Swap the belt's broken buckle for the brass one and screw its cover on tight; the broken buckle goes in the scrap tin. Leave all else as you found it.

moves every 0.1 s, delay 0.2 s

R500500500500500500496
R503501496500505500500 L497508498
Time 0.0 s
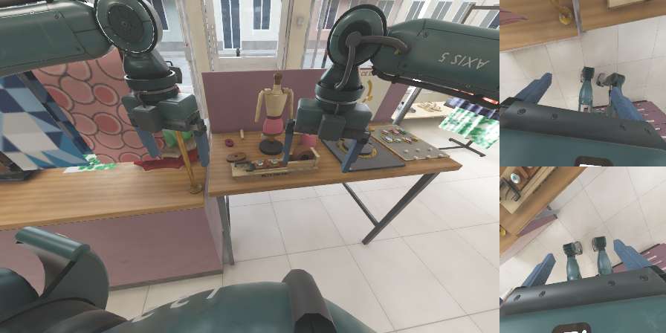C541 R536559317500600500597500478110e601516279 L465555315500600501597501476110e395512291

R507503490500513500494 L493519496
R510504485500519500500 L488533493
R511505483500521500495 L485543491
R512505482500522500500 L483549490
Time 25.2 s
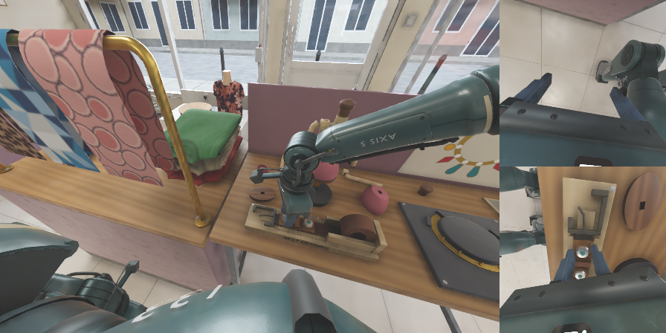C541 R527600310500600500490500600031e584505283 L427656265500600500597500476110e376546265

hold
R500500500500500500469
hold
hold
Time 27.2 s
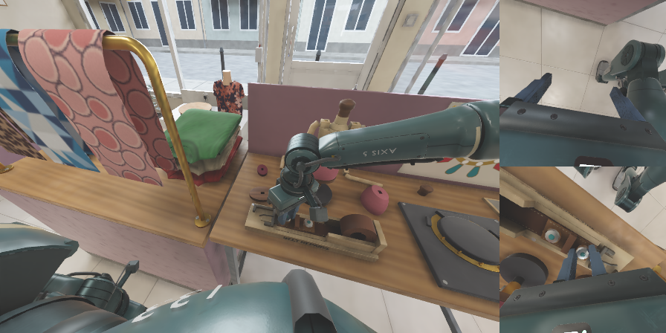C541 R527601310500600500415500447024e592518285 L426656265500600500597500476110e376546265

R500500500500439499500
R500500500500440500500
R500501500499440500500
R500500500500440500500e503506500
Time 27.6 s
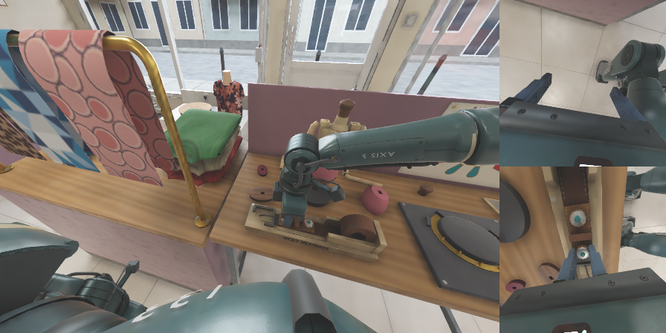C541 R527601310500600500487500401024e593521285 L427656265500600500597500476110e376546265

R500500500500440500500
R500500500499440500500
R500500500499439500500
R500501500500439500500e501504500
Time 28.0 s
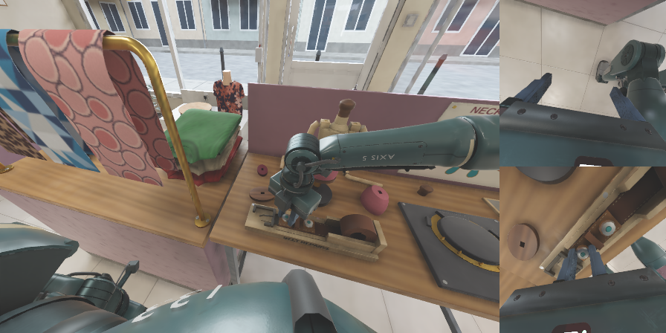C541 R527601310500600500575500434023e595524286 L427656265500600500597500476110e376546265

R500501500500440500500
R500501500500440499500
R500500500500439500500
R500500500500442500500e499503501
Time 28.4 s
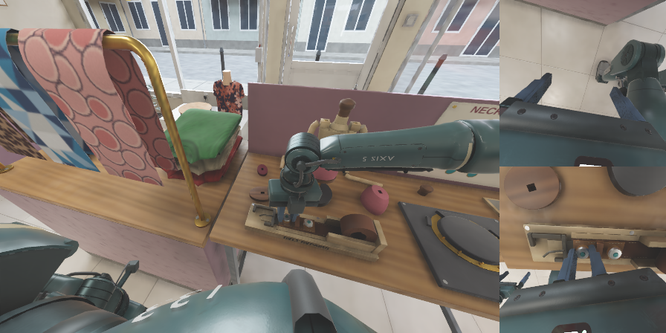C541 R527601310500600500599500515023e596526286 L427656265500600500597500476110e375546265

R500501500500453499500
R500501500500466499510
R500501500500482500507
hold
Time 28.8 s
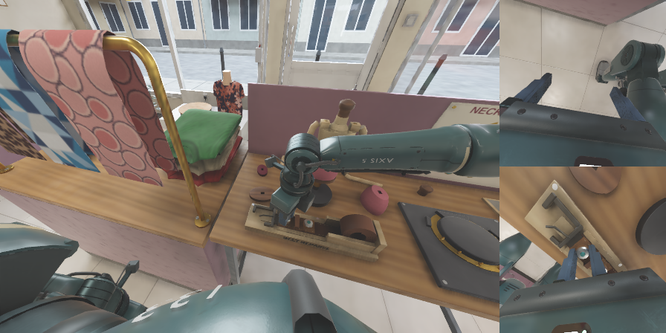C541 R527601310500600500566500575023e596528286 L427656265500600500597500476110e376546265

hold
R500499500500502500500
R500495500500507500500
R500492500500516500500
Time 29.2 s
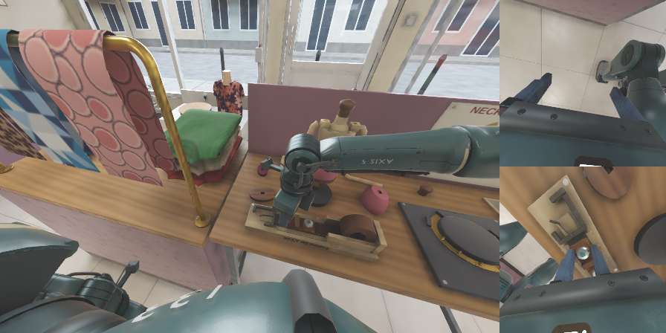C541 R527601310500600500553500585030e596529286 L427656265500600500597500476110e376546265

R500494500500532500500
R500498500500547500500e497493500
R500500500500554500500
R500500500500555500500
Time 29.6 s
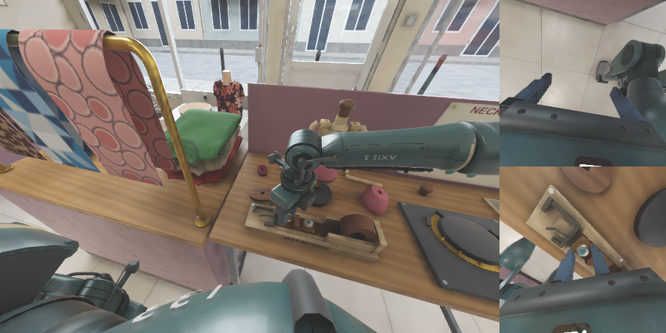C541 R527599310500600500579500562030e596528286 L427656265500600500597500476110e376546265

R500500500500555500500
R500500500500556500500e497494500
R500500500500555500500
R500500500500556500500
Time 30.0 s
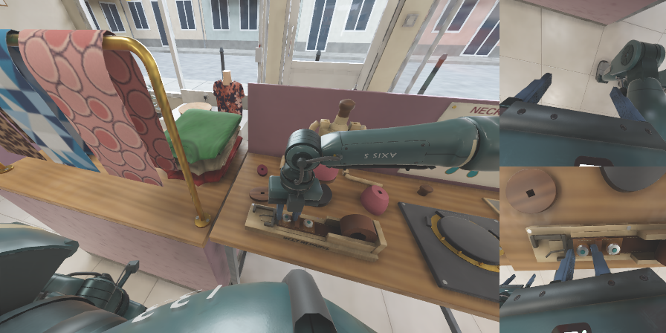C541 R527599310500600500599500487030e595525285 L427656265500600500597500476110e376546265

R500500500500556500500e498492499
R500500500501555500500
R500500500501556500500
R500499500500555500500
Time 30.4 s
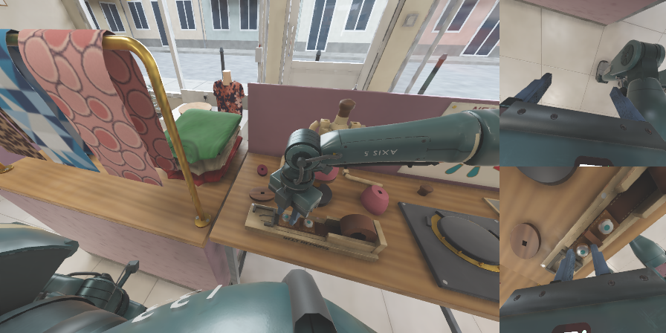C541 R527599310500600500567500426030e594522285 L426656265500600500597500476110e375546265

R500500500500556500500e497491499
R500501500500554500500
R500504500500546500500
R500507500500537500500
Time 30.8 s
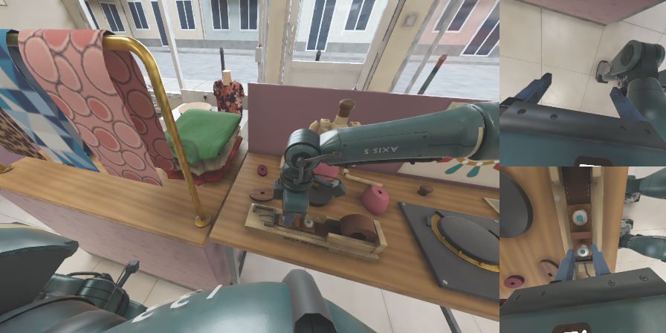C541 R527599310500600500483500402030e593519285 L427656265500600500597500476110e376546265

R500506500501521500500
R500502500501507500500
R500500500500501500500
hold
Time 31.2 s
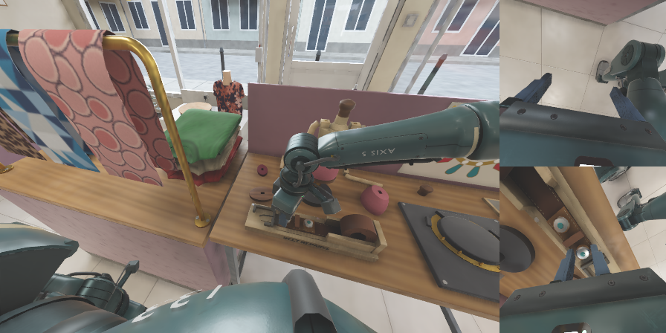C541 R527601310500600500442501418030e592518285 L427656265500600500597500476110e376546265

R500500500500500500469
hold
hold
hold
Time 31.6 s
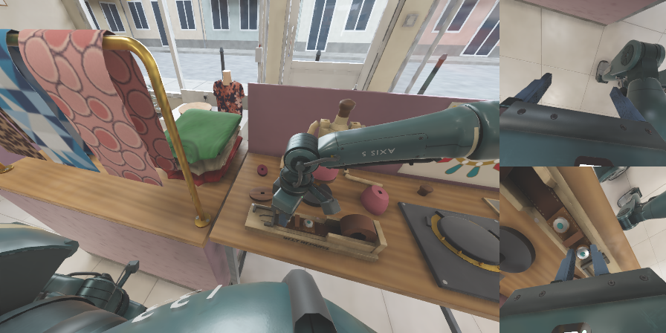C541 R527601310500600500442500419025e592518285 L427656265500600500597500476110e376546265

R500500500500497500500
R500500500500486500500
R500500500500472500500
R500500500500459500500e502504500
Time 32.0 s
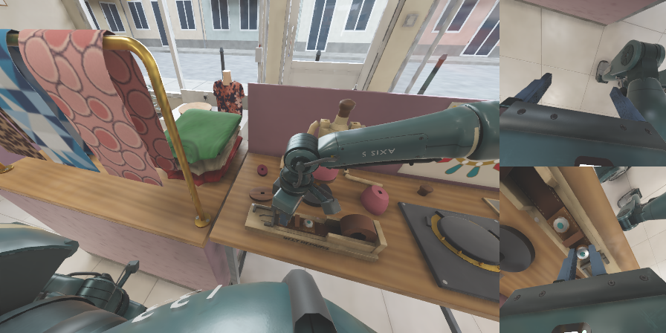C541 R527601310500600500445501417023e592518285 L427656265500600500597500476110e376546265

R500500500499451500500
R500500500499449500500
R500500500500447500500
R500500500500447500500e503504500
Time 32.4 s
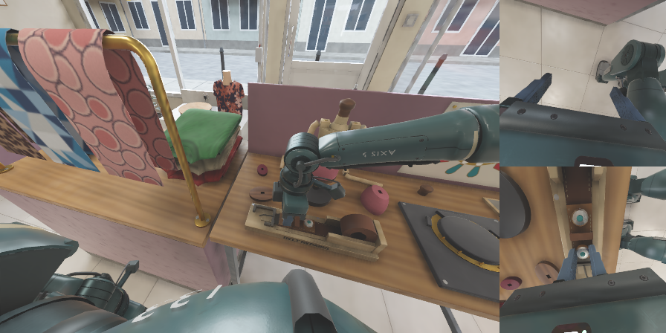C541 R527601310500600500493500400023e593520285 L427656265500600500597500476110e375546265

R500500500500447500500
R500500500499448500500
R500500500499447500500
R500500500500447500500
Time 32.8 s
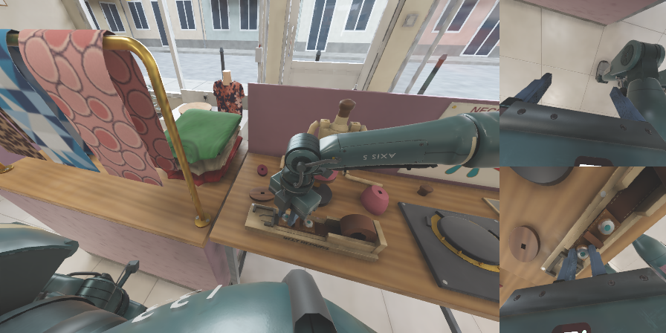C541 R527601310500600501571501430023e594523285 L427656265500600500597500476110e376546265

R500501500500446500500e499503501
R500501500500446499500
R500500500500448500500
R500501500500459500500
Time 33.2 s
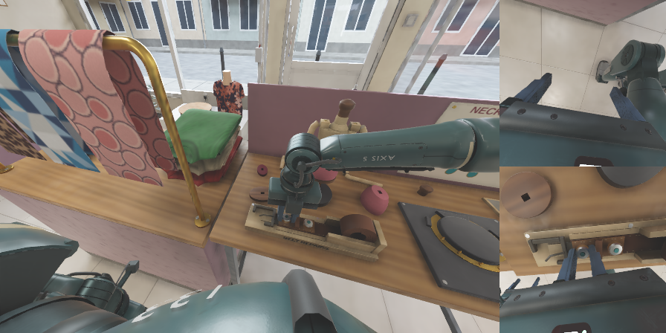C541 R527601310500600500599500490023e595526286 L426656265500600500597500476110e375546265

R500500500500472500500
R500500500500485500500
R500499500
R500498500500499500500
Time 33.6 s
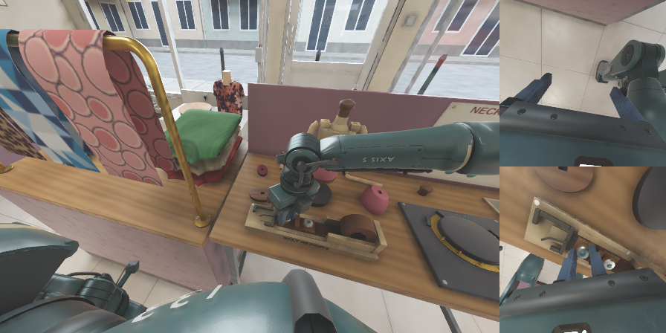C541 R527601310500600500586500551023e596527286 L427656265500600500597500476110e376546265

R500497500
hold
hold
hold
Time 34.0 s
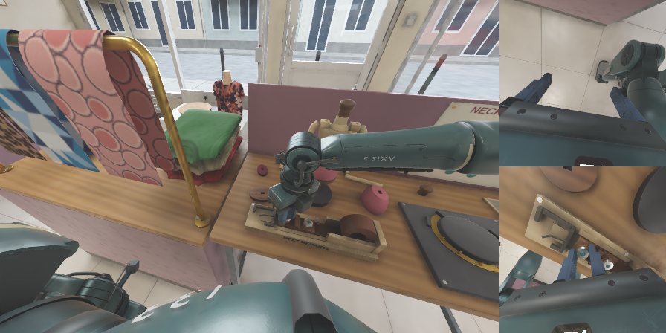C541 R527600310500600500585500553023e596527286 L427656265500600500597500476110e376546265

R500489500
R497481502500502500500
R484484511500511499500
R470493520500520499500
R461499526500525500500e457499517
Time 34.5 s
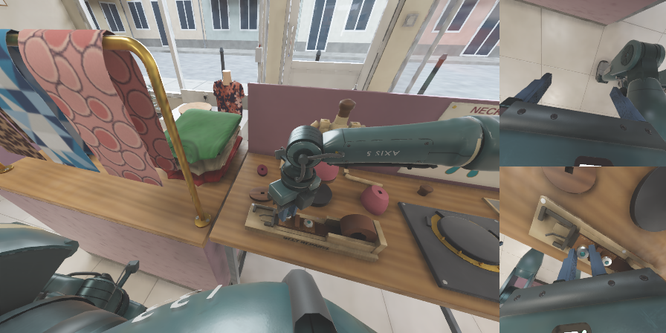C541 R526596310500600500586500552023e596525285 L426656265500600500597500476110e376546265

R459500527500526501500e455501515
R459500528501527500500e453504513
R459501527501527500500e453506510
R460506526501526500500e453509507
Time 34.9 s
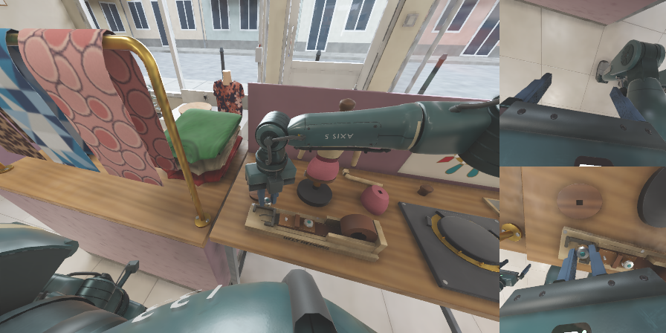C541 R511594320500600499598500521023e579524291 L427656265500600500597500476110e375546265

R464513524501523501500e455514505
R477524516501515501500
R490531508501507500500
R498529502
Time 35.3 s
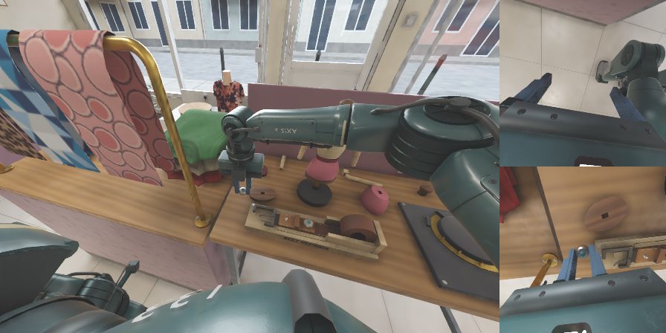C541 R494597330500600499599500483023e559529294 L427656265500600500597500476110e376546265

R500520500
R501510500
hold
hold
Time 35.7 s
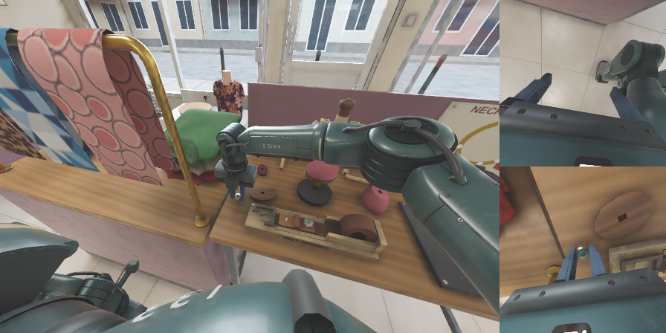C541 R492607332500600500597500477023e555535294 L427656265500600500597500476110e375546264

R500500500
hold
R500501500
R500503500
R500504500
R500504500
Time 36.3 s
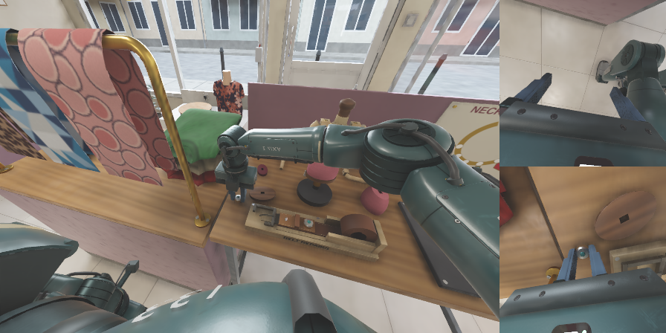C541 R492609332500600500597500477023e555536295 L427656265500600500597500476110e375546265

R500503500
R500500500
hold
hold
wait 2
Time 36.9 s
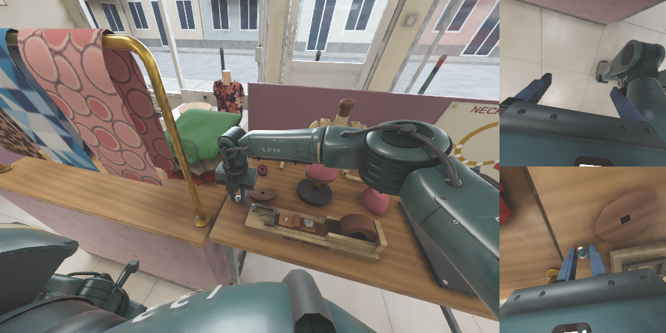C541 R492609332500600500597500477023e555536295 L426656265500600500597500476110e375546265

hold
R500500500500500500510
hold
hold
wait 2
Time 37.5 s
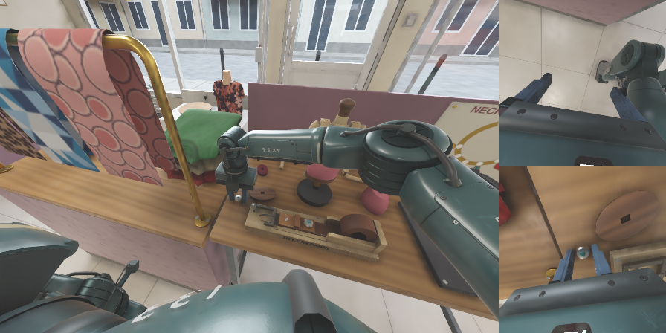C541 R492610332500600500597500477033e555536295 L427656265500600500597500476110e375546265

hold
R500488500
R501474500500502500500
R504464498500511500500
R508463495500522500500
R514477492500537501500
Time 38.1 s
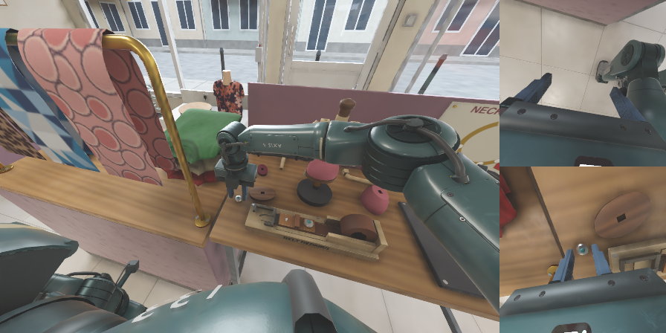C541 R492604332500600500597500476033e555533294 L427656265500600500597500476110e375546265

R519492490500549500500
R521500489499556500500
R521500488500557500500e520484495
R522500488500557500500e521482493
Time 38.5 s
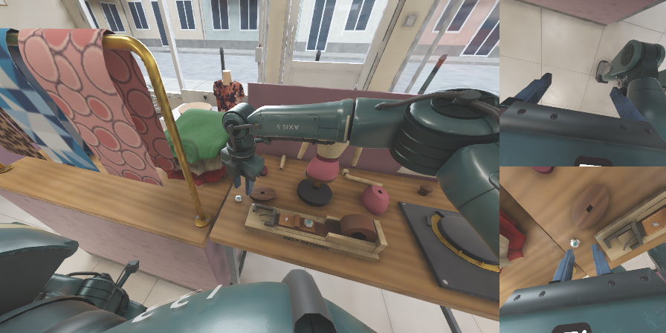C541 R497594329500600500574500433033e563525293 L426656265500600500597500476110e375546265

R522501488500557500500e518483493
R521501489500557500500
R521500489500557500500
R521500488500558500500
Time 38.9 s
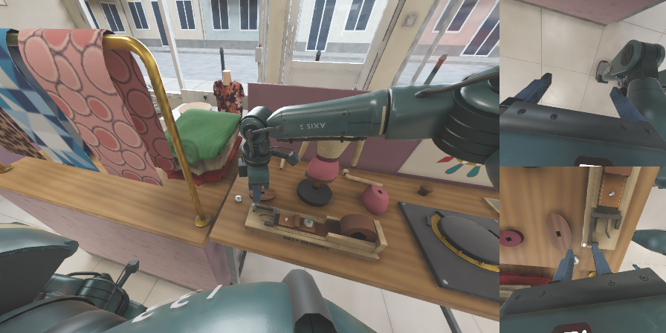C541 R507595324500600500500500400033e571518291 L426656265500600500597500476110e375546265

R521501488500557500500e513482490
R521501488500557500500e511481489
R521501488500557500500e510480488
R521501488500557500500e509481487
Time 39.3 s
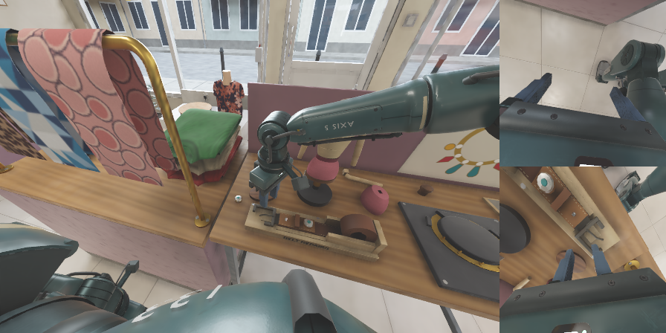C541 R515595320500600500433500425033e578511287 L426656265500600500597500476110e375546265

R522500489500558500500e507480486
R521500488499557500500e505480486
R521500488499557500500
R521501488500557500500
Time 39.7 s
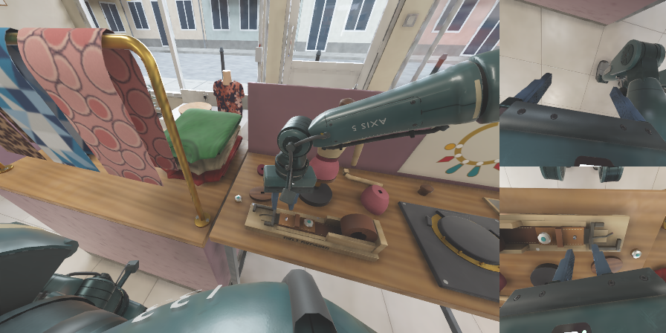C541 R525595315500600500400500509033e582503282 L427656265500600500597500476110e375546264

R521501489500557500500e508487487
R520500489500554500500e517497490
R518500490499548500500e515497492
R514500492500537500500e506494493
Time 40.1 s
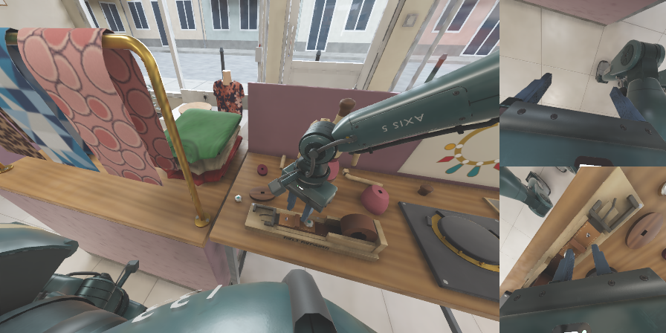C541 R534595310500600500440500580033e584495276 L427656265500600500597500476110e375546264

R509500495500526499500e500493494
R504501497500513499500e498497497
Re498499499
R500500500
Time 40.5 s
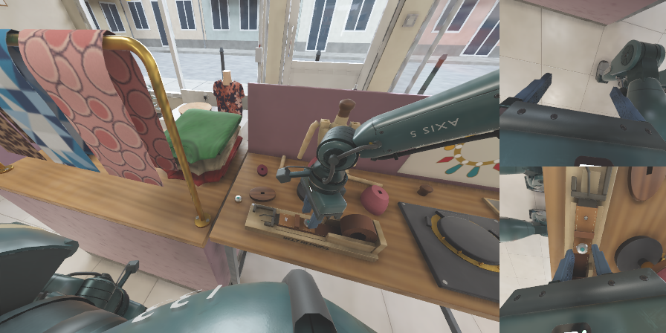C541 R540596307500600500492500600033e588493273 L426656265500600500597500476110e375546265

hold
R500501500500501500500
R500507500500507500500
R501513500500514500497
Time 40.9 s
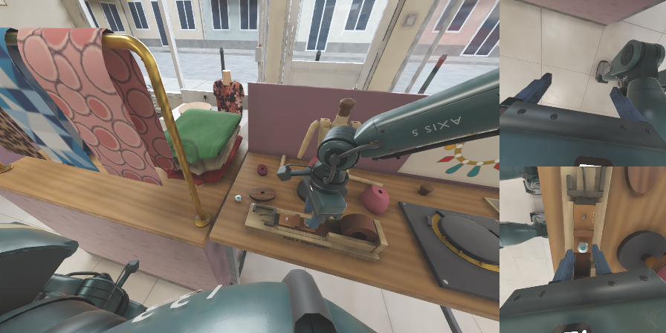C541 R541595307500600500496500600033e588493272 L427656265500600500597500476110e375546264

R501514501500515501500
R501511500500512500500
R500506500500507500500
R500502500
